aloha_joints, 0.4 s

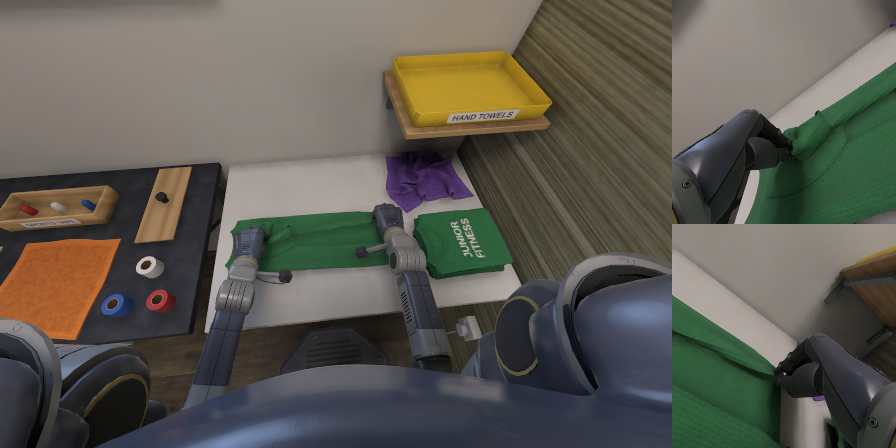R joints 24 -16 -21 96 5 -17 -12, 482 -179 833, 47 0 -88, 88 0 47, 0, tips 15 40 125, 22 52 126, 3 47 125, -13 47 121, -28 49 109. L joints -7 -24 0 104 -21 -17 23, 436 175 845, 46 0 -89, -89 0 -46, 0, tips 14 -45 125, 23 -52 126, 5 -44 123, -12 -47 122, -28 -49 109. Torso joints 652. Base. Head -6 60. Camera 97 -7 1496, 50 -5 -87, -11 -99 0
[-0.120, -0.415, -0.001, 1.821, -0.365, -0.298, 0.401, 0.00, 0.014, -0.045, 0.125, 0.023, -0.052, 0.126, 0.005, -0.044, 0.123, -0.012, -0.047, 0.122, -0.028, -0.049, 0.109, 0.424, -0.280, -0.363, 1.679, 0.093, -0.288, -0.211, 0.00, 0.015, 0.040, 0.125, 0.022, 0.052, 0.126, 0.003, 0.047, 0.125, -0.013, 0.047, 0.121, -0.028, 0.049, 0.109, 0.652, 0.000, 0.000, 0.000, -0.106, 1.048]

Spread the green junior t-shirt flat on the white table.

[-0.103, -0.417, -0.011, 1.804, -0.380, -0.276, 0.411, 0.00, 0.022, -0.090, 0.097, 0.018, -0.023, 0.111, 0.005, -0.035, 0.118, -0.012, -0.047, 0.122, -0.027, -0.049, 0.109, 0.418, -0.280, -0.358, 1.673, 0.100, -0.279, -0.216, 0.01, 0.022, 0.085, 0.096, 0.018, 0.024, 0.111, 0.006, 0.035, 0.118, -0.013, 0.047, 0.121, -0.028, 0.049, 0.109, 0.652, 0.000, 0.000, 0.000, -0.106, 1.048]
